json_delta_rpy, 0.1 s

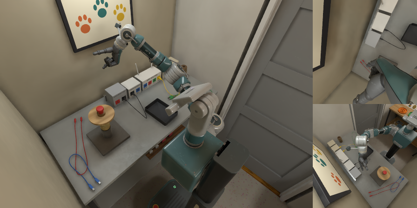R 690 11 426, 36 89 -27, 12 -33 -94, 71, tips 15 -12 123, 15 105 124, 7 43 74, -10 40 66, -21 39 60. Base. Camera -103 376 961, 48 -49 -73, -70 -72 2

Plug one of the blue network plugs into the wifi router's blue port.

{"arm": {"position": {"x": -3.7, "y": 7.9, "z": 2.1}, "rotation": {"roll": -0.8, "pitch": -1.2, "yaw": 1.3}}}
